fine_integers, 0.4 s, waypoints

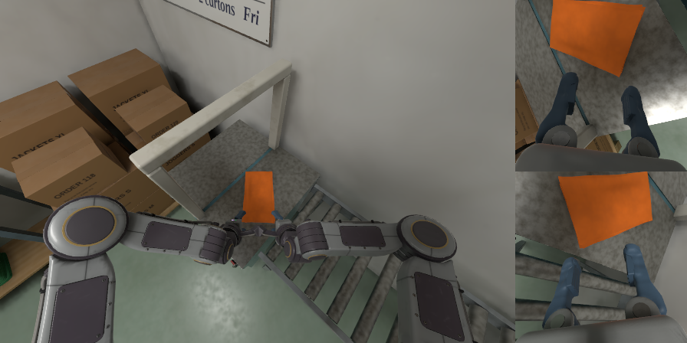R 376 -63 936, 57 24 -78, 81 0 59, 50. L 376 57 936, 57 -24 -79, -81 0 -58, 50. Base. Head 0 60. Camera 227 0 1559, 50 0 -87, 0 -100 0
37600,-6342,93624,18556,20076,8656,4978,37588,5701,93601,-18573,20147,-8606,5030,0,0,0,12,10472

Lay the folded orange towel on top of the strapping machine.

done
